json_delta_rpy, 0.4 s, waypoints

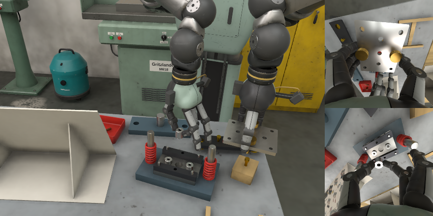R 588 23 162, 0 -1 -100, 40 92 -1, 16, tips 0 -18 144, 23 77 145, 0 15 145, -23 78 145. L 585 195 194, 0 -1 -100, 100 0 0, 89, tips 0 54 145, 23 -52 147, 0 -52 146, -23 -52 147. Base. Camera 1183 179 610, -80 -28 -53, -34 94 2

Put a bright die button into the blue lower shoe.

{"right": {"position": {"x": 6.9, "y": 5.8, "z": -66.8}, "rotation": {"roll": 0.4, "pitch": -0.2, "yaw": -14.7}, "grip": 0.01, "thumb": {"thumb_x": 0.0, "thumb_y": 14.3, "thumb_z": -6.0}, "index": {"index_x": 0.0, "index_y": 0.1, "index_z": -0.1}, "middle": {"middle_x": 0.0, "middle_y": -21.2, "middle_z": -9.2}, "ring": {"ring_x": 0.0, "ring_y": 0.1, "ring_z": -0.1}}, "left": {"position": {"x": -0.1, "y": -0.1, "z": 2.9}, "rotation": {"roll": 0.2, "pitch": 0.0, "yaw": 0.0}, "grip": 0.59, "thumb": {"thumb_x": 0.0, "thumb_y": -49.2, "thumb_z": -11.3}, "index": {"index_x": 0.0, "index_y": 28.3, "index_z": -2.8}, "middle": {"middle_x": 0.0, "middle_y": 30.5, "middle_z": -2.9}, "ring": {"ring_x": 0.0, "ring_y": 29.4, "ring_z": -2.8}}, "base": {"forward": 0.2, "left": 0.0, "turn_left": 0.0}}
